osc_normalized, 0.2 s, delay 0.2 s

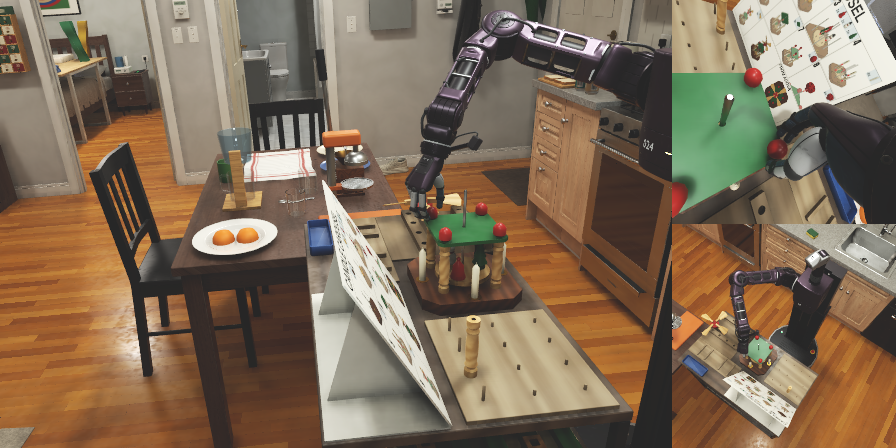R 519 -137 165, -21 -15 -97, 81 53 -26, 34, tips 13 16 104, 20 62 105, 5 62 105, -8 34 55, -18 32 50. Base. Camera 800 914 617, -6 -91 -40, -99 9 -5

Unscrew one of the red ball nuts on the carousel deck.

[0.002, -0.006, 0.000, 0.012, -0.008, -0.659, 0.16, 0.000, 0.000, 0.000, 0.000, 0.000, 0.000, 0.000, 0.000, 0.000, 0.000, 0.000, 0.000, 0.000, 0.000, 0.000, 0.000, 0.000, 0.000]
